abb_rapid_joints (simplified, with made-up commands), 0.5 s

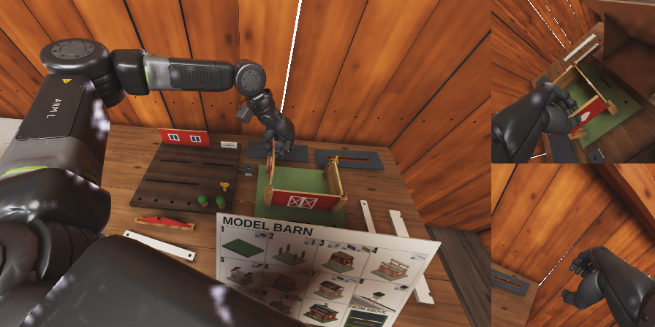R joints 79 93 -39 122 -94 61 -155, 409 -371 1290, 49 9 -86, 85 15 50, 40, tips 15 20 124, 21 74 125, 4 74 125, -12 75 122, -27 77 109. L joints 99 41 -103 100 112 -55 -28, 435 93 1011, -7 10 -99, -16 98 11, 1, tips 17 -41 124, 22 -57 123, 4 -55 121, -10 -40 66, -22 -39 60. Torso joints 341. Base. Head 22 51. Camera 67 27 1426, 57 24 -79, 38 -93 -1
T_ROB_R: MoveAbsJ [79.1,92.9,-38.9,121.7,-93.6,60.6,-154.8], v10, fine, tool0;
T_ROB_R: g_MoveTo 39.7;
T_ROB_R: Set_thumb [15.2,19.5,124.1];
T_ROB_R: Set_index [21.0,73.9,124.9];
T_ROB_R: Set_middle [4.1,74.5,125.1];
T_ROB_R: Set_ring [-12.4,74.8,121.8];
T_ROB_R: Set_little [-27.3,77.3,109.1];
T_ROB_L: MoveAbsJ [99.4,41.1,-102.9,100.3,112.0,-54.9,-27.8], v10, fine, tool0;
T_ROB_L: g_MoveTo 0.6;
T_ROB_L: Set_thumb [17.3,-40.5,124.0];
T_ROB_L: Set_index [22.2,-57.0,123.3];
T_ROB_L: Set_middle [4.1,-55.2,121.1];
T_ROB_L: Set_ring [-10.1,-40.2,66.3];
T_ROB_L: Set_little [-21.7,-39.3,60.0];
Set_torso [341.4];
Set_base [0.0,0.0,0.0];
Set_head [22.2,51.3];

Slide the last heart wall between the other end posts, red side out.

T_ROB_R: Set_thumb [15.2,19.6,124.1];
T_ROB_R: Set_index [20.9,73.3,125.1];
T_ROB_R: Set_middle [4.1,74.6,125.2];
T_ROB_R: Set_ring [-12.4,74.5,121.7];
T_ROB_R: Set_little [-27.3,77.2,109.1];
T_ROB_L: MoveAbsJ [98.6,41.0,-103.1,100.2,111.5,-54.4,-28.0], v20, fine, tool0;
T_ROB_L: g_MoveTo 0.0;
T_ROB_L: Set_thumb [18.3,-56.9,117.6];
T_ROB_L: Set_index [20.9,-49.6,120.4];
T_ROB_L: Set_middle [4.5,-48.7,117.6];
T_ROB_L: Set_ring [-10.1,-40.3,66.7];
T_ROB_L: Set_little [-21.5,-39.3,60.1];
Set_head [22.2,51.2];
